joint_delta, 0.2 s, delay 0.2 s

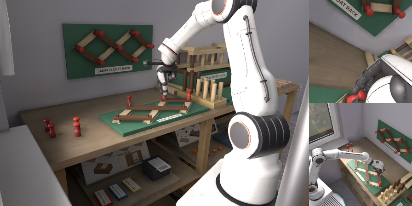R joints 28 21 99 -49 30 37, 641 -371 83, -3 -17 -98, 73 -68 10, 10, tips 21 48 176, 34 79 178, 9 81 179, -14 61 80, -31 59 72. Torso joints 371. Base. Camera -72 601 444, 59 -74 -34, -77 -63 3

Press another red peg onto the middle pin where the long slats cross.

R499493492514514477524t500489500i500515500m500513499r500495509l501496508 B500500500
